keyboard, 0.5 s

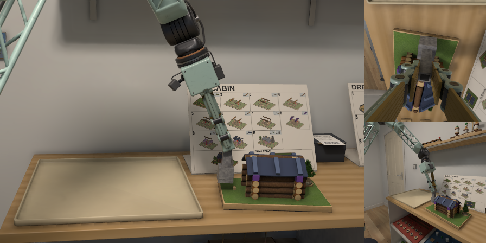R 133 374 1245, 40 91 2, -3 0 100, 23. Base. Camera 1355, 1 25 97, 100 -3 0

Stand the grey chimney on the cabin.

> d17 f7 s3 x7
